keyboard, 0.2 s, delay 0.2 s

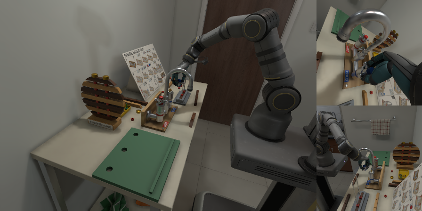R 126 330 833, 1 100 1, -87 1 -49, 15, tips 13 23 104, 21 49 105, 6 51 105. Base. Camera 493, 3 49 87, 100 -6 0

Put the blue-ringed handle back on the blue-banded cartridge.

> a3 f7 x14
